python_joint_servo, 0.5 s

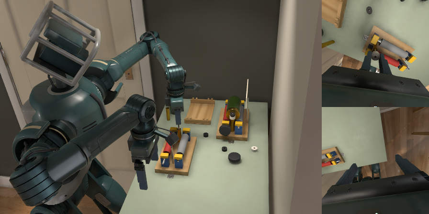R joints 133 51 -108 117 -60 93 -117, 363 -201 270, 0 -1 -100, 0 -100 1, 110. L joints 110 65 -107 129 97 -87 77, 348 249 134, 0 1 -100, 26 -97 -1, 22. Torso joints 381. Base. Camera 635 -919 957, -25 81 -53, 97 23 -9
right.servo_j([2.316, 0.883, -1.891, 2.039, -1.046, 1.621, -2.051])
right.gripper.move(0.110)
left.servo_j([1.915, 1.140, -1.860, 2.245, 1.699, -1.510, 1.340])
left.gripper.move(0.022)
torso.move(0.381)
base.move(0.000, 0.000, 0.000)

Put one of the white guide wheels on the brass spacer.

left.servo_j([1.902, 1.147, -1.867, 2.246, 1.681, -1.497, 1.338])
left.gripper.move(0.000)
